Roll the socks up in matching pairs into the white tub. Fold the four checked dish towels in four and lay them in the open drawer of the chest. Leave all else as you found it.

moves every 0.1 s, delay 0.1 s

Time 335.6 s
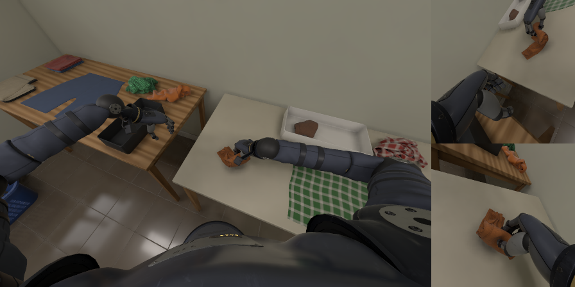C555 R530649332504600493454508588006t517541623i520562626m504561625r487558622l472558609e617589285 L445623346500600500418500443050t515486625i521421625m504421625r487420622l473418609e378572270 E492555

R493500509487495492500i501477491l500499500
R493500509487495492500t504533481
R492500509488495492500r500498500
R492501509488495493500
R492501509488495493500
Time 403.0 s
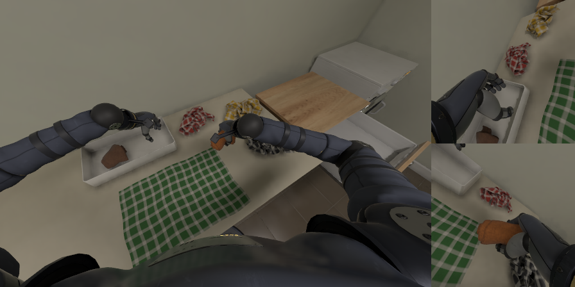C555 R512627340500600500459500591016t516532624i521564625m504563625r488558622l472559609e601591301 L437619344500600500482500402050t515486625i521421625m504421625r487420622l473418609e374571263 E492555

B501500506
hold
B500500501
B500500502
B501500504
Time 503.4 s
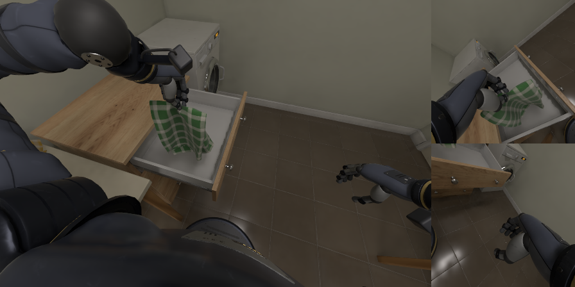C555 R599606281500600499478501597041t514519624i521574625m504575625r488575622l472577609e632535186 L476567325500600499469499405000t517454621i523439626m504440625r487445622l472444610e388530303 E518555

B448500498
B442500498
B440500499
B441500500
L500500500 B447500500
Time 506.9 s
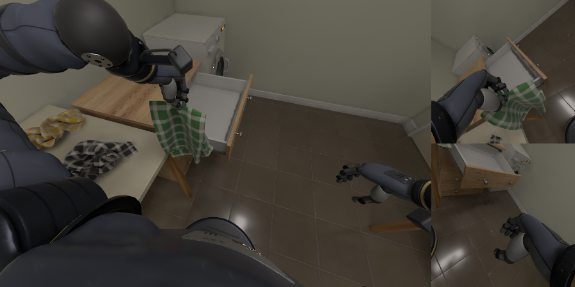C555 R599605281500600500478500597041t514519624i521574625m504575625r488575622l472577609e632535186 L476566325500600500469500405000t517454621i523439626m504440625r487445622l472444610e388530303 E518555

hold
hold
hold
hold
hold
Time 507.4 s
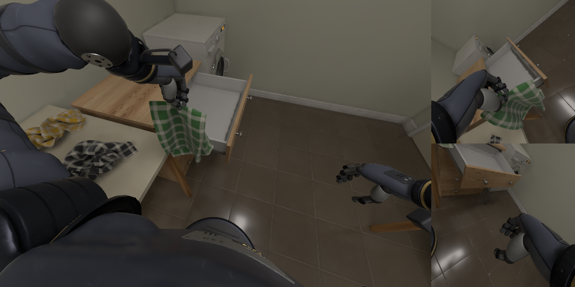C555 R599605281500600500478500597041t514519624i521574625m504575625r488575622l472577609e632535186 L476566325500600500469500405000t517454621i523439626m504440625r487445622l472444610e388530303 E518555

hold
hold
hold
hold
hold
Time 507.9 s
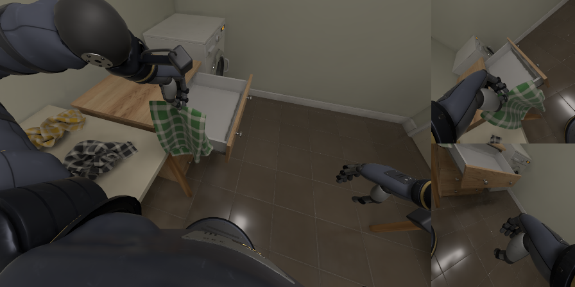C555 R599605281500600500478500597041t514519624i521574625m504575625r488575622l472577609e632535186 L476566325500600500469500405000t517454621i523439626m504440625r487445622l472444610e388530303 E518555

hold
hold
hold
hold
hold
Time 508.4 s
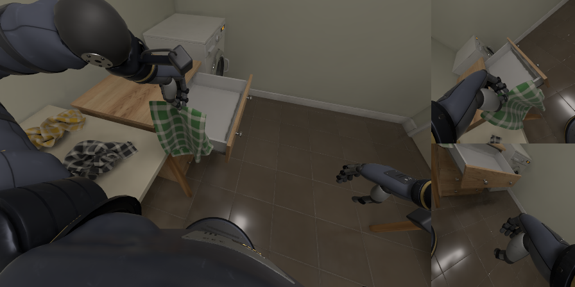C555 R599605281500600500478500597041t514519624i521574625m504575625r488575622l472577609e632535186 L476566325500600500469500405000t517454621i523439626m504440625r487445622l472444610e388530303 E518555

L503502506499500500500
L505505512
L506507514499500501500
L506508512498501501500
L505509509
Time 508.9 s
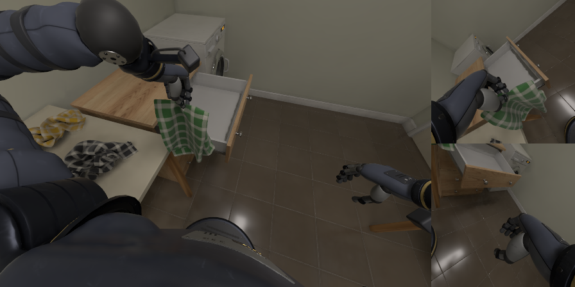C555 R599605281500600500478500597041t514519624i521574625m504575625r488575622l472577609e632535186 L479569330499600497469497405000t517454621i523439626m504440625r487445622l472444610e391530305 E518555

L503510505499500500500
L502512503499500500500
L501515503499500500500
L501518502498500500500
L501520502
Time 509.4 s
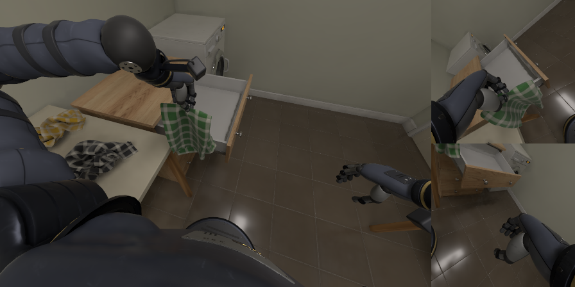C555 R599605281500600500478500597041t514519624i521574625m504575625r488575622l472577609e632535186 L480575332498600495469495405000t517454621i523439626m504440625r487445622l472444610e391532307 E518555

L501522501499500501500
L501524501498500501500
L501526502e502506503
L501528502498500500500
L501528502498500501500
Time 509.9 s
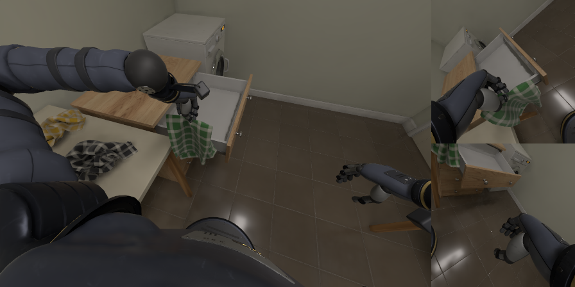C555 R599605281500600500478500597041t514519624i521574625m504575625r488575622l472577609e632535186 L480589333497600492469491405000t517454621i523439626m504440625r487445622l472444610e392536309 E518555

L501529503498500501500
L501530504498500500500
L501531504498500500500
L501532504498500501500t503471483
L501531505498500501500e508508507
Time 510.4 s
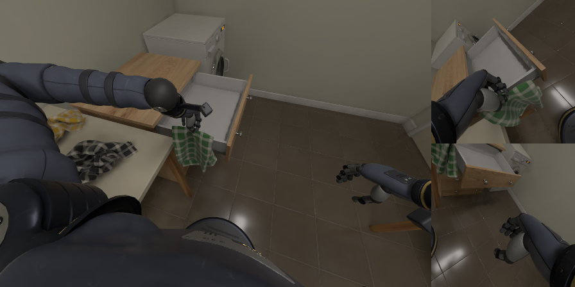C555 R599605281500600500478500597041t514519624i521574625m504575625r488575622l472577609e632535186 L481607335496599487469486406000t517454621i523439626m504440625r487445622l472444610e395543313 E518555

L502528506498500501500e507507507
L503524508498500501500i497523490e509507508
L504519510497500501500e509505508
L504514513497500500500e510502507
L505510518497500500500t502470482i489518492m501513494e510502507
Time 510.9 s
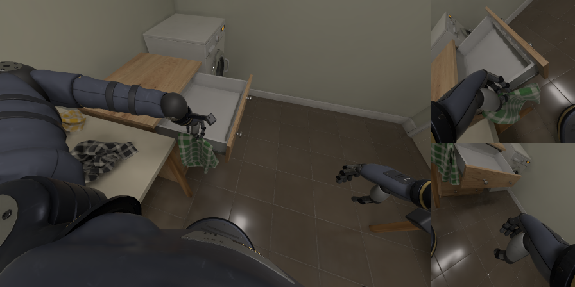C555 R599606281500600500478500597041t514519624i521574625m504575625r488575622l472577609e632535186 L482619339494598482469481407000t519454622i532442625m504439626r487445622l472444610e399546316 E518555

L507507524498500501500
L508506526498500501500t502470482i490519492
L507504526497500501500i493522491r500501500
L507503523
L506503521499500500500i497523490
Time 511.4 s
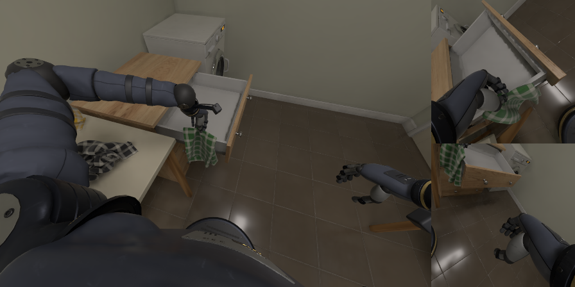C555 R599605281500600500478500597041t514519624i521574625m504575625r488575622l472577609e632535186 L486622353492597477469476408000t514453621i518439626m504441625r487446622l472444610e406547322 E518555

L505503519i501524490l500501500
L505502518499500500500r500501499
L505502517
L505501516t502470482e512499506
L504501515500499501500t502469482i490520491m501513494r500501500e510497505
